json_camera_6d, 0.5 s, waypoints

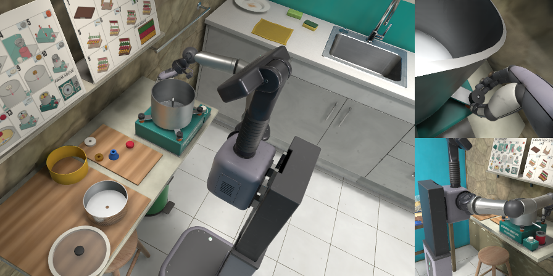R -191 -206 1365, -15 80 58, -98 -6 -17, 23, tips 9 21 104, 20 55 105, 6 58 106, -8 36 47. Base. Camera 1020, 16 -66 -74
{"arm": {"position": [-0.191, -0.206, 1.365], "rotation": [0.099, 0.600, -0.794, -0.984, -0.061, -0.168], "gripper": 0.023, "thumb": [0.009, 0.021, 0.104], "index": [0.020, 0.055, 0.105], "middle": [0.006, 0.058, 0.106], "ring": [-0.008, 0.036, 0.047]}, "base": [0.000, 0.000, 0.000]}

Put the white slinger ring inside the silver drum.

{"arm": {"position": [-0.241, -0.232, 1.325], "rotation": [0.036, 0.635, -0.772, -0.986, -0.101, -0.129], "gripper": 0.031, "thumb": [0.012, 0.017, 0.104], "index": [0.019, 0.061, 0.105], "middle": [0.006, 0.062, 0.106], "ring": [-0.008, 0.034, 0.054]}, "base": [0.000, 0.000, 0.000]}
